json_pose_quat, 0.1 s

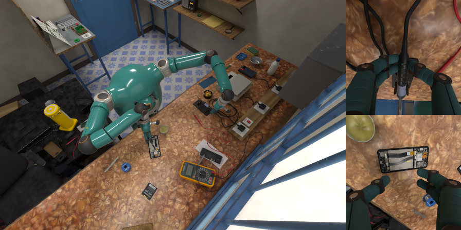R 348 -130 107, 19 -9 -98, 87 -44 22, 49, tips 0 -34 145, 12 33 147, -12 33 147. L 452 349 52, -24 -2 -97, 9 -100 0, 13, tips 0 16 145, 12 -15 146, -12 -15 147. Base. Camera 803 -259 1054, -43 31 -85, 62 78 -4
{"right": {"position": [0.348, -0.130, 0.107], "rotation": [0.092, 0.847, 0.521, 0.058], "gripper": 0.049, "thumb": [0.000, -0.034, 0.145], "index": [0.012, 0.033, 0.147], "middle": [-0.012, 0.033, 0.147]}, "left": {"position": [0.452, 0.349, 0.052], "rotation": [0.005, 0.992, 0.045, -0.119], "gripper": 0.013, "thumb": [0.000, 0.016, 0.145], "index": [0.012, -0.015, 0.146], "middle": [-0.012, -0.015, 0.147]}, "base": [0.000, 0.000, 0.000]}

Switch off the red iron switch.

{"right": {"position": [0.349, -0.130, 0.107], "gripper": 0.050}, "left": {"position": [0.449, 0.348, 0.052], "rotation": [0.006, 0.992, 0.039, -0.118], "gripper": 0.000, "thumb": [0.000, -0.008, 0.133], "index": [0.012, 0.006, 0.138], "middle": [-0.012, 0.005, 0.138]}}
